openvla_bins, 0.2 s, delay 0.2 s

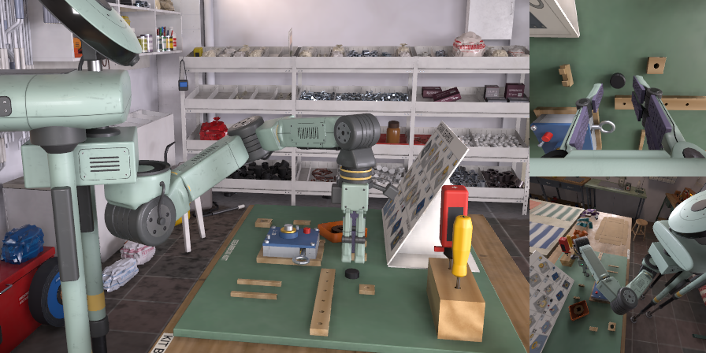R 183 150 1202, 1 97 23, -16 23 -96, 46. Base. Camera 502, -1 -97 -23

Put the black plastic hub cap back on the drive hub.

128 138 130 128 128 128 97 128 128 128
